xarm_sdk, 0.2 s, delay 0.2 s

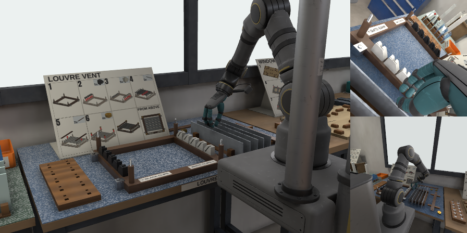R 429 4 88, 0 0 -100, 0 100 0, 8, tips 13 30 103, 20 50 105, 5 51 104. Base. Camera -467 687 421, 83 -49 -26, -51 -86 -1
arm.set_servo_cartesian([428.9, 4.0, 87.9, 180.0, 0.0, -179.8])
arm.set_gripper_position(80)
arm.move_thumb(13.2, 30.5, 102.9)
arm.move_index(19.6, 50.1, 104.9)
arm.move_middle(5.3, 51.3, 104.4)
base.move(0.0, 0.0, 0.0)

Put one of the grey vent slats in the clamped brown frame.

arm.set_servo_cartesian([429.6, 2.5, 75.9, 179.9, 0.1, -179.8])
arm.set_gripper_position(128)
arm.move_thumb(12.5, 26.7, 104.2)
arm.move_index(20.3, 51.7, 105.4)
arm.move_middle(5.3, 51.7, 105.5)
base.move(0.0, -0.1, 0.0)
